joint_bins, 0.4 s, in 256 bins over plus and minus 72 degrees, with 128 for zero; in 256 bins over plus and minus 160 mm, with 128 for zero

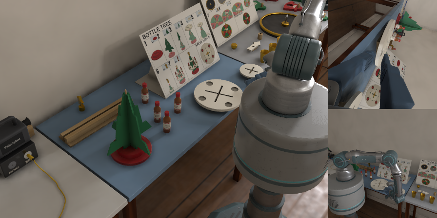R joints 81 78 95 49 80 -85, 268 -305 48, 64 73 -24, 15 19 97, 21. Torso joints 288. Base. Camera -199 1055 1074, 43 -63 -65, -83 -56 0

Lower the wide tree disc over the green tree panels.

123 129 133 134 124 124 59 128 128 128 128
